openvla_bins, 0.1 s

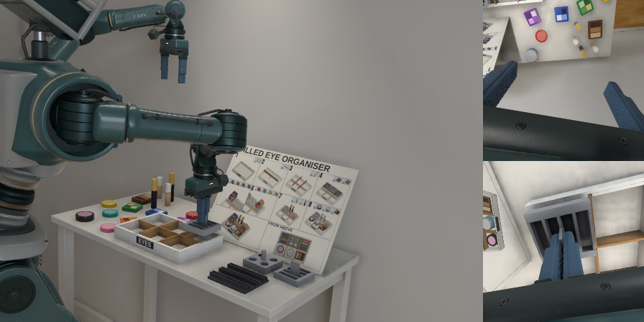R -110 162 1539, -6 97 23, -61 14 -78, 3. L -220 -268 1742, -7 97 23, -56 -23 80, 110. Base. Camera 604, 7 -97 -23

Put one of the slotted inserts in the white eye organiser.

127 129 129 128 128 128 0 128 128 128 128 128 128 255 128 128 128
